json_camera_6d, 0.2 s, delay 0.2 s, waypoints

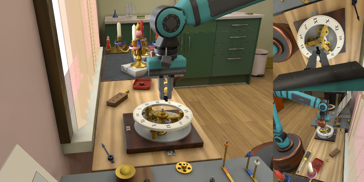R 92 12 716, 3 92 40, -99 7 -8, 14. Camera 417, -3 -92 -39
{"arm": {"position": [0.092, 0.012, 0.716], "rotation": [0.106, 0.392, -0.914, -0.994, 0.073, -0.084], "gripper": 0.014}}

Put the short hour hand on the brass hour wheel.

{"arm": {"position": [0.083, 0.025, 0.702], "rotation": [0.114, 0.384, -0.916, -0.993, 0.073, -0.093], "gripper": 0.000}}
